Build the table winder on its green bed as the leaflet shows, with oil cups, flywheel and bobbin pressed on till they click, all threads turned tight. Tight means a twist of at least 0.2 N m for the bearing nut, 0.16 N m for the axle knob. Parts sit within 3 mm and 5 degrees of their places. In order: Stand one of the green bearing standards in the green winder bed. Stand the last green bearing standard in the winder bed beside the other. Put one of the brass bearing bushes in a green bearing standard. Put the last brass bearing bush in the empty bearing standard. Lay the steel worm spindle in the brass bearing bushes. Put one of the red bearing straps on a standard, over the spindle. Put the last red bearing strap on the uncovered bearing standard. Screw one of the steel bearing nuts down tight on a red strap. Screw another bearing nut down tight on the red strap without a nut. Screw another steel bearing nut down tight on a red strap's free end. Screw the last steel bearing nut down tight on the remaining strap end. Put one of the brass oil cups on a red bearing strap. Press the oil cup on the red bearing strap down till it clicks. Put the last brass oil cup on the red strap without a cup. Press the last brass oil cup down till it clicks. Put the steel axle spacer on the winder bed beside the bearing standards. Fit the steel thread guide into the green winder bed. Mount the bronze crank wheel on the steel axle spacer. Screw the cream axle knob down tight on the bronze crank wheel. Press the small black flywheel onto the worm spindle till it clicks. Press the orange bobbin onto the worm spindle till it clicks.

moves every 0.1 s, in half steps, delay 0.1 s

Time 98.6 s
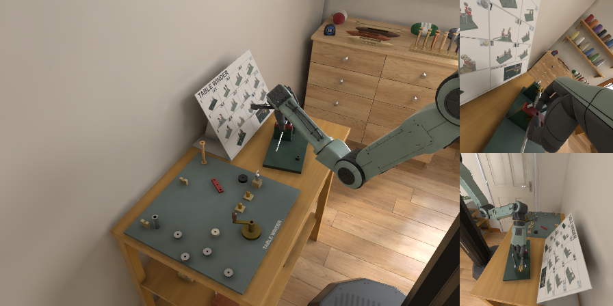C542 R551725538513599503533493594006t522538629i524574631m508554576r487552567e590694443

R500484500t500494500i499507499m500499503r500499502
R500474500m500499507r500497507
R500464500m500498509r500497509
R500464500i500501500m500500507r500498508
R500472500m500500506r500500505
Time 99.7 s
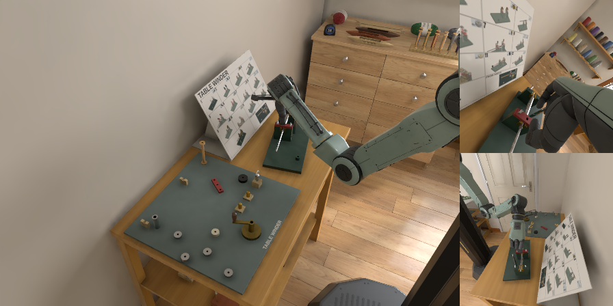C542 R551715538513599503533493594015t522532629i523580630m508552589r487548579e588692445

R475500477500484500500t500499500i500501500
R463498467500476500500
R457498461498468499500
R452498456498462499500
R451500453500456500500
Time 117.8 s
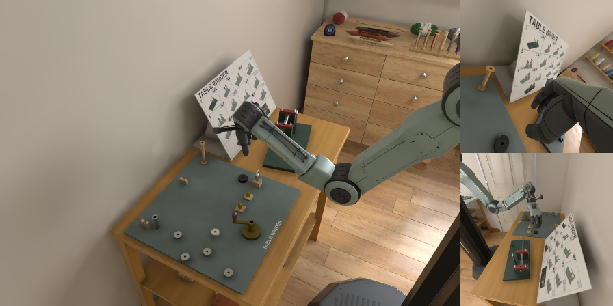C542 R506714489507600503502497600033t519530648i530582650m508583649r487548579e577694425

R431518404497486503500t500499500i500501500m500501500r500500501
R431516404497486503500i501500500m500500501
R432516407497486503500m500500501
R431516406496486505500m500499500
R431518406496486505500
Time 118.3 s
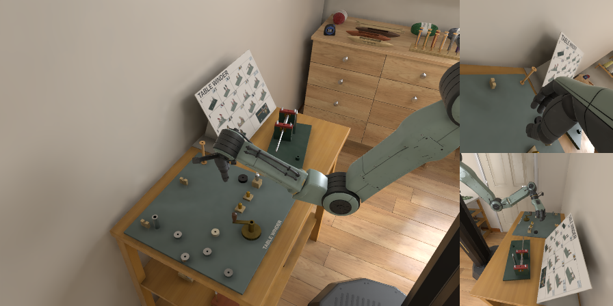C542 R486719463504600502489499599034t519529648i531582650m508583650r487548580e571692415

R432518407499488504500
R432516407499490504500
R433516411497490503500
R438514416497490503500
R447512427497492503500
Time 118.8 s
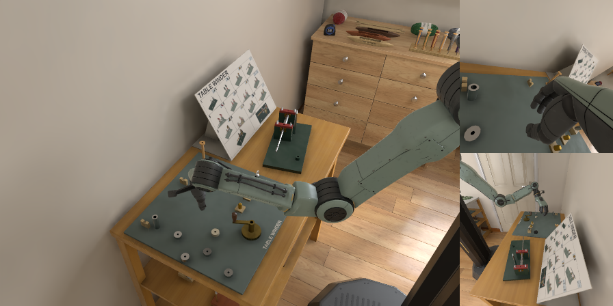C542 R467724437501600501479499598034t519529648i531582650m508582650r487548580e561687406

R456510436498492501500
R461510448499494502500
R467508455499496502500
R474506466
R482502476498498501500
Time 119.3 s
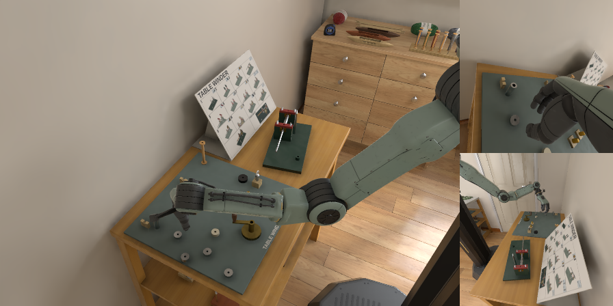C542 R458727424501600501475500597034t519529648i531582650m508582650r487548580e555682401

R492502490
hold
R500500500499500502500
hold
R498502499
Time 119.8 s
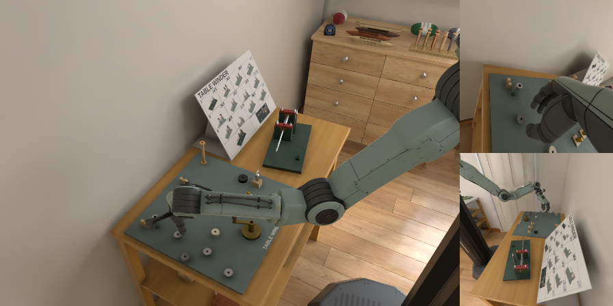C542 R456727422500600500474500597034t519529648i531582650m508582650r487548580e553680399

R492512498
R486524498
R484534498500498500500
R488538497
R494534498
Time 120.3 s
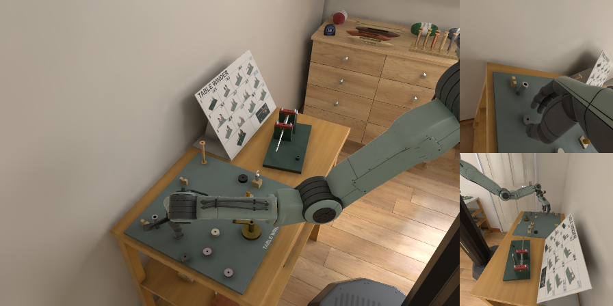C542 R453734421500600500473500596034t519529648i531582650m508582650r487548580e551678399

R498528499
R500520500
R500514500
hold
hold
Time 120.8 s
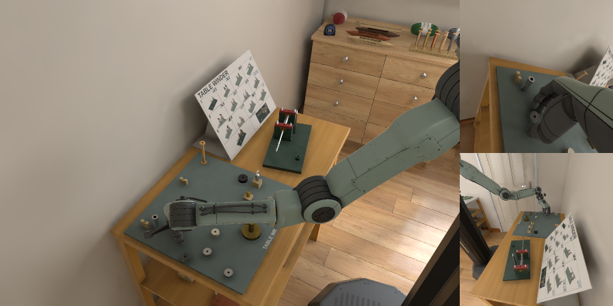C542 R452740421500600500473500596034t519529648i531582650m508582650r487548580e550677399

Ri499500500
hold
Rt500502500i500497500m500497500
Rt500504500i500495500m500495500
Rt500504500i500495500m500495500
Rt500504500i500495500m500495500
Rt500504500i500495500m500495500
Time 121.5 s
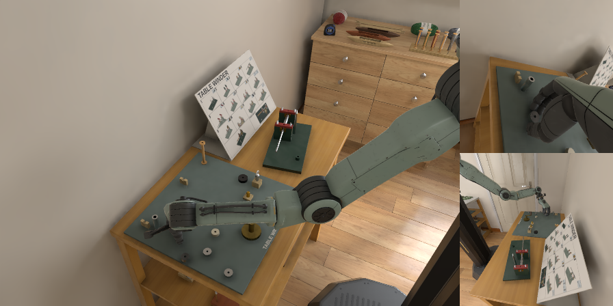C542 R452739421500600500473500596025t519533648i531577650m508577650r487548580e551678399

Ri500495500m500495500
Rt500501500i500494500m500495500
Ri500499500m500499500
Rt501507498i499498498m500498498r500500498
Rt501513497i499496498m500497498r500500496
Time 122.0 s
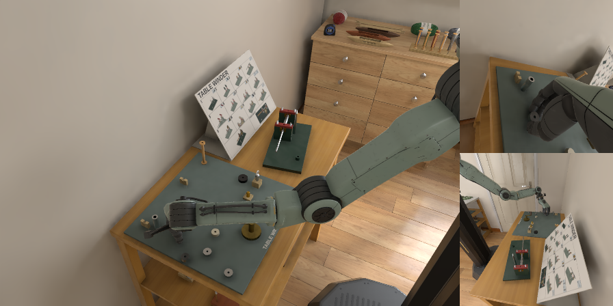C542 R452739421500600500473500596019t519534649i531573650m508572650r487548580e551678399

R500496500t501514497i499494498m500495498
R502482501t501512497r500500496
R507466506i499492498m499494498r500500497
R517456519502498501500r500500497
R531454538502496501500r500501497
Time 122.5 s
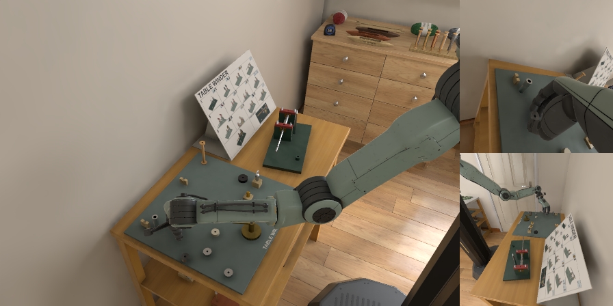C542 R453734422499600500473500596016t520537648i531573650m508572650r487548574e553680400

R547462555500494500500
R559468566498490499500t500511497r500501497
R570472577501486498500
R578472586501482498500r500501497
R579474588500480500500
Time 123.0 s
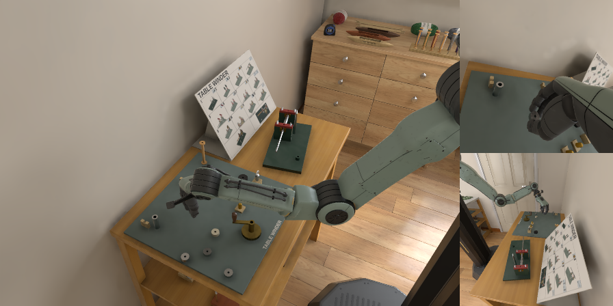C542 R467725437499600500465500594016t520537648i531572650m507572650r487550570e565689406

R581476591500480500500
R581478591501478498500r500501499
R579480588501476498500
R579480588501476498500
R581480589501478498500
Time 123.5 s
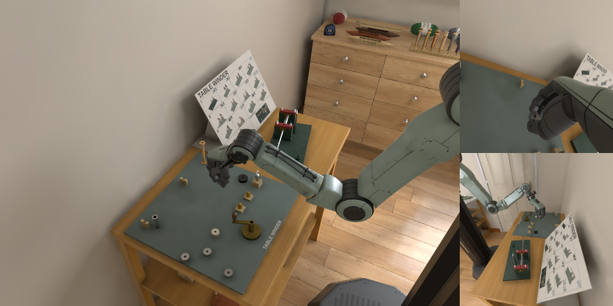C542 R491718464499600500444500583016t520537648i531572650m507572650r487551567e587699418

R581482591500478500500
R579482590500476500500
R581482589501476498500
R581482589502476499500
R581484591502476501500
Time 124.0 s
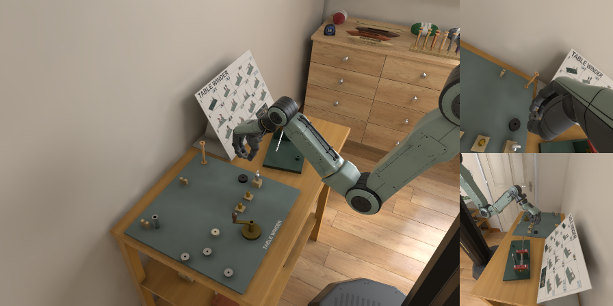C542 R514712489500600500426500567016t520537648i531572650m507572650r487551567e597701427

R581484591500478500500
R581488591501480498500
R579490590501480498500
R577490588501480498500t499511497
R577490583501482498500
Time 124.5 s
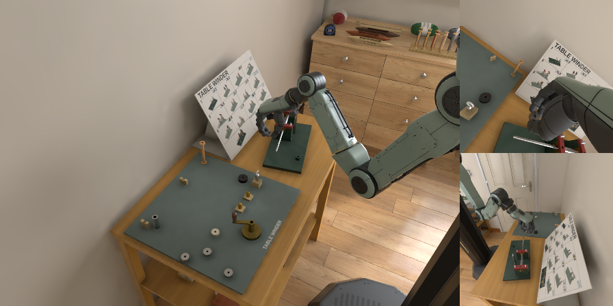C542 R537709514500600500413500550016t520537648i531572650m507572650r487551567e602697442

R568494575500486500500
R559496566500490500500
R549502555501492498500
R542508545501494498500
R527516528
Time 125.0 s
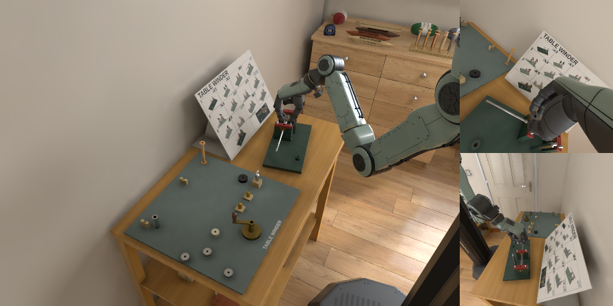C542 R554708533500600500408500539016t519537648i531572650m507572650r487551567e607692455

R514520516
R506514508
hold
hold
hold
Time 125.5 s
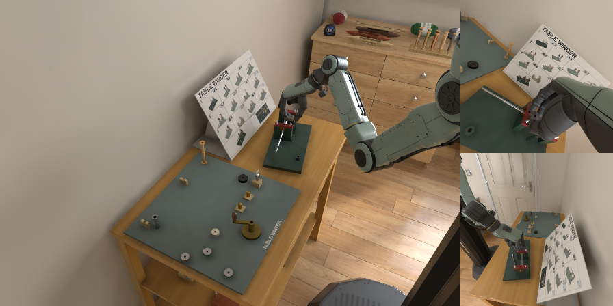C542 R557712537500600500408500539016t519537648i531572650m507572650r487551567e607692455

hold
hold
R499500498
hold
hold
R501498498499500502500
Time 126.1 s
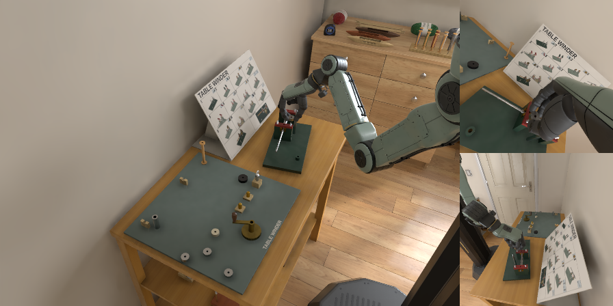C542 R556712536500600500408500539016t519537648i531572650m507572650r487551567e607692455

hold
R502500501
R500504500
R500508500498498499500
R501512498
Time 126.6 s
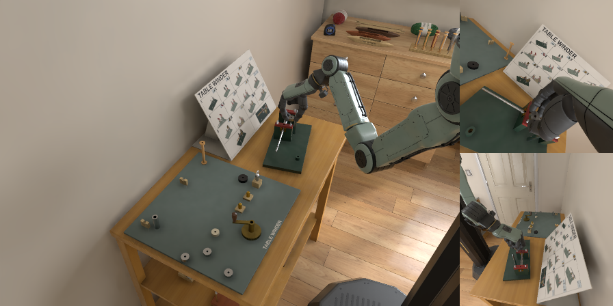C542 R557712536500600499408500538016t519537648i531572650m507572650r487551567e608692455

R502510499
R500510500
R500508500
R500508500
R500506500
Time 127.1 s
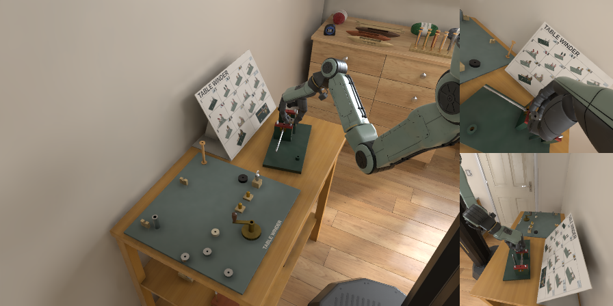C542 R557715536500600499407500538016t519537648i531572650m507572650r487551567e608692454

R500508500
R500508500
R501508498
R501506498
hold
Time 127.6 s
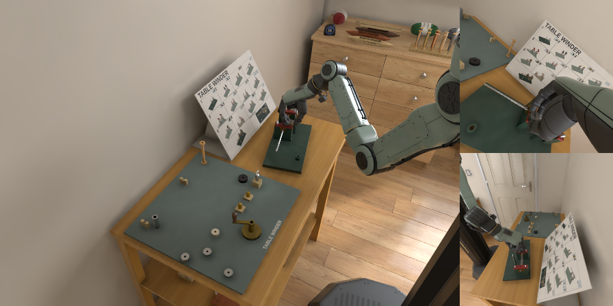C542 R557717536500600499407500538016t519538648i531572650m507572650r487551567e608693453

hold
R508500492t500506499i499496499m500497499
R517500490t500501500i500499500m500499500
R528500518501500498500t500498500i500500499m500499499
R532502548i499498499m500497499
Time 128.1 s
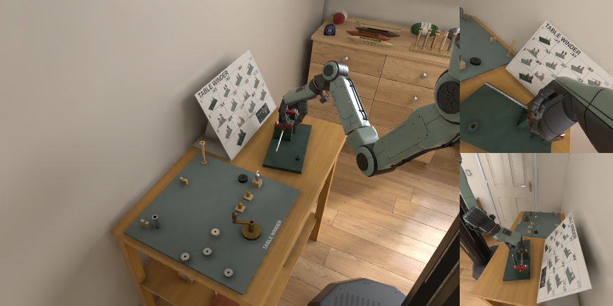C542 R558717536499600499407499538018t519540648i532576651m507577651r487551567e609693453

R506502552t500499500
R475502530
R461500483m500501500r500499502
R463498440i500501500r500498506
R466498422m501501500r500497508
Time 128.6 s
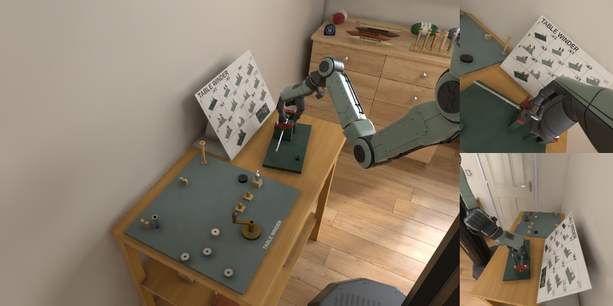C542 R555717539501600500408501538021t510534648i531573650m507574650r487550570e607692455

R470500421t510504501r500499506
R497500445t510511499r500500504
R532502476t503503500r500500503
R542500520t500501500r500500503
R538500558t498499500
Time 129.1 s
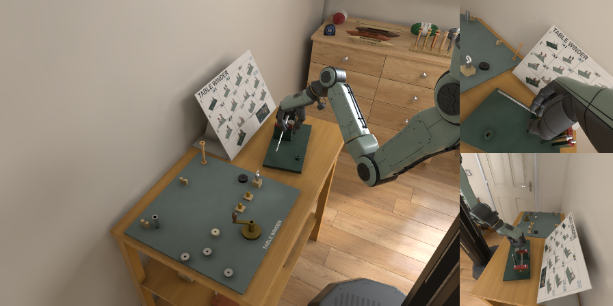C542 R556717528500600500407500538017t521538649i531575650m508574650r487549578e609696447

R533500577r500500502
R533502584m498492497
R508502560501504498500m499491496
R476500527i498491498m500498499
R460498479i499498499m500501500
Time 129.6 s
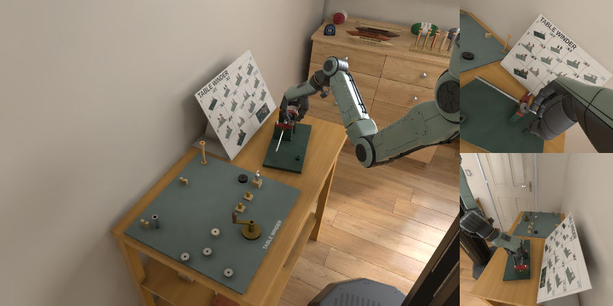C542 R560718544500600498408501538018t519537648i531575650m508574649r487549580e609690459

R461498439
R465500424i500501500
R469500423t509506500
R497500445t508511499
R532502476t502503500
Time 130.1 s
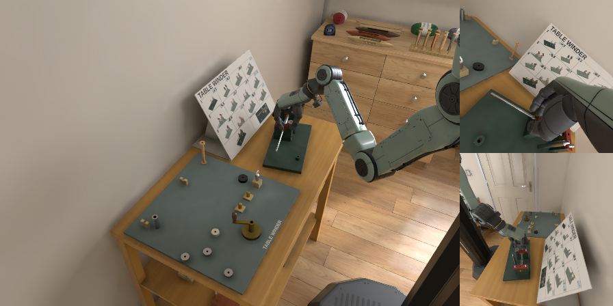C542 R552717527501600500408500539018t520538649i531574649m508575649r487549580e607696447

R542502520
R538502558t499499500
R531500575
R533502582m498491498
R508502562m499491498
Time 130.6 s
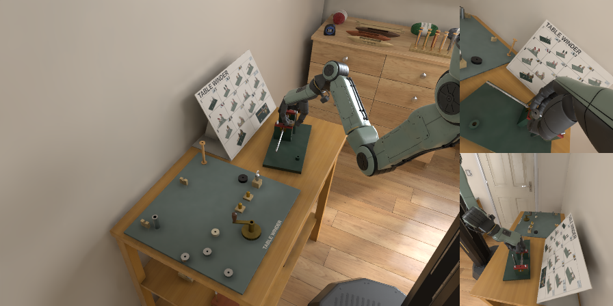C542 R560717540500600499407500538022t520538649i532582651m508576650r487549580e609691456

R476500528i498491499m500498500
R460498479i500498500
R461498439502500501500m500501500
R463500423m500501500
R470502421
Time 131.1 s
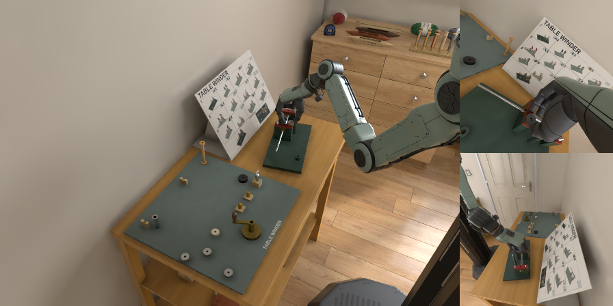C542 R553717534500600499408500539027t514528650i531574650m508574650r487549580e607693452

R497500443t508511499
R530500475t502503499
R542502522t500501500
R539502561t499499500
R533500576
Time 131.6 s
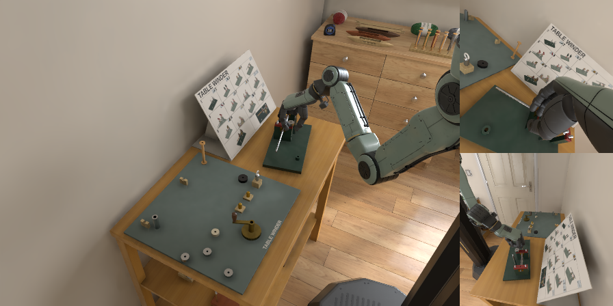C542 R557717532499600499407500538022t520538649i531574650m510583652r487549580e609695450

R534502580m498491497
R508502560m499491497
R476500528i498491498m500498500
R460498479i499498499
R459498439m500502501
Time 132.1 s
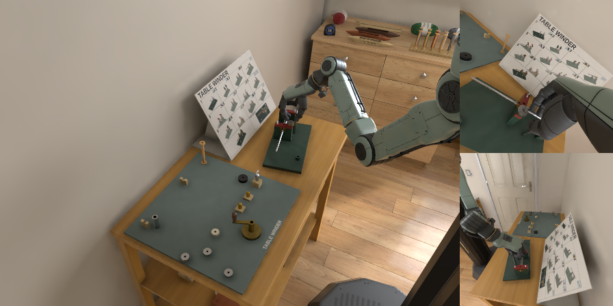C542 R556718542500600499408500538017t520537649i531574650m508574650r487549580e607690458

R463500423i500501500m500501500
R470502421t508506500
R497500443t508511499
R529500471t502503499
R528500489t499500500
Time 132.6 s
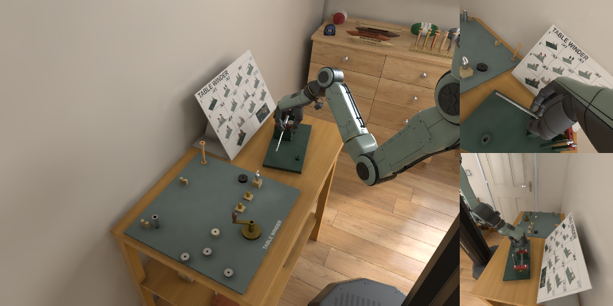C542 R554717526500600500408500539017t521538649i531575650m508575650r487549580e608697445

R513502497
hold
hold
hold
hold
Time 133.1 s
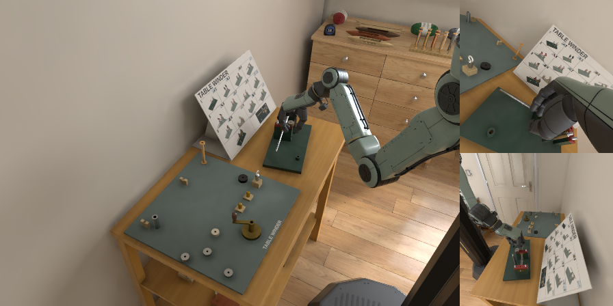C542 R555718526500600499408500538018t519537649i531575650m508575650r487549580e609697445

R513498535t500501500i500501500
R524498569t501505499i500499500m500498499r500500499
R530500579502500501500t500501500i500500501m500499500r500499500
R534502580t500502499i500501500m499492497r500499500
R509502557t500505499i499494498m500494498r500500498
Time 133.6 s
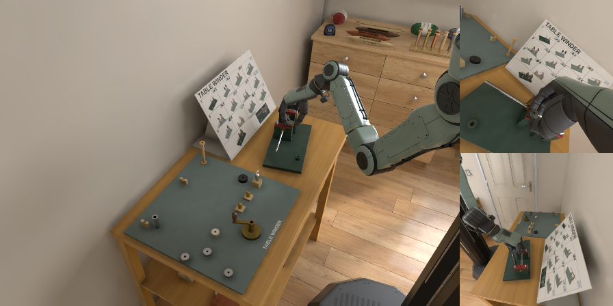C542 R559718539500600500407500538020t520540648i532581652m508576650r487548579e609693454

R477500525t500499500i499492498m500499500r500501500
R461498477t500497501i500498500
R459498437
R467500423
R472502422498498499500t509504500
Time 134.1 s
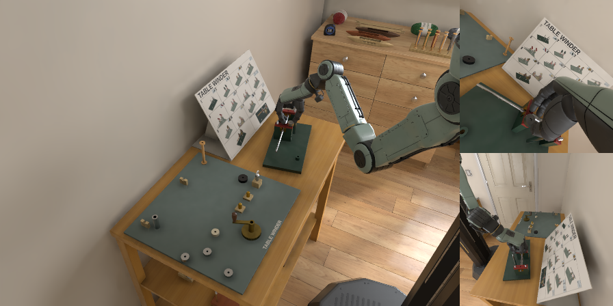C542 R554717537500600501408500539024t508530649i531574650m508574650r487549579e607692455

R493502442t511512498
R525502476t503504499
R539502523t500501500
R537500560t499499500
R533500576t499499500
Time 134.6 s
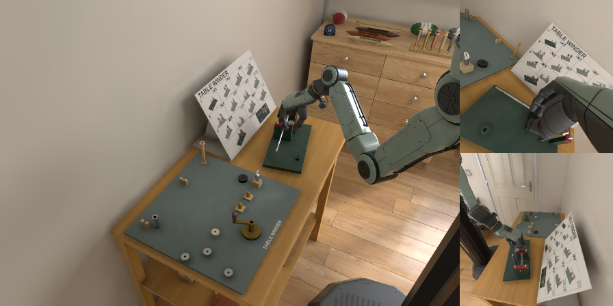C542 R557717532500600500407500537020t520539648i531574650m510582652r487549579e609695450

R534504578m498491497
R509502557m499493498
R479498525i498491498m500499500
R463498477i499498500
R461500439
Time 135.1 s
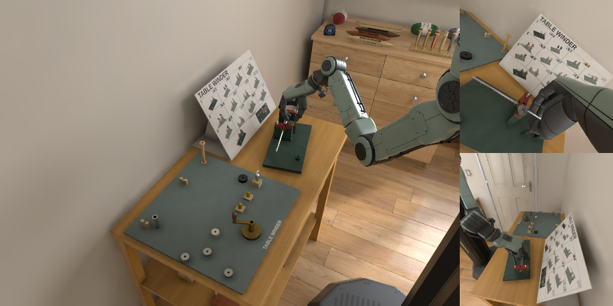C542 R557718542500600499407500538015t520538648i530573650m508573650r487549579e607690458

R465500424i500501500
R470500421t508505500
R495502445t509512499
R527502476t502504500
R539500523t500501500
